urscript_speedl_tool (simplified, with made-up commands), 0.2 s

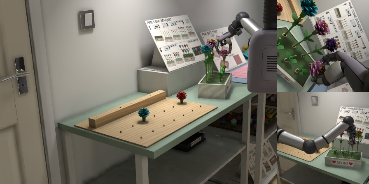R 450 341 1932, 7 99 13, -91 1 41, 43, tips 13 9 105, 20 65 105, 5 64 106, -8 36 47. Base. Camera 1311, -1 27 96, 100 5 0

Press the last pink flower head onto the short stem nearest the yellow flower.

speedl(in_tool([0.000, 0.004, 0.011, 0.00, 0.00, 0.00]), a=5)
rq_move(165)
set_thumb([0.000, 0.000, 0.000])
set_index([0.000, 0.000, 0.000])
set_middle([0.000, 0.000, 0.000])
set_ring([0.000, 0.000, 0.000])
set_base([0.000, 0.000, 0.00])
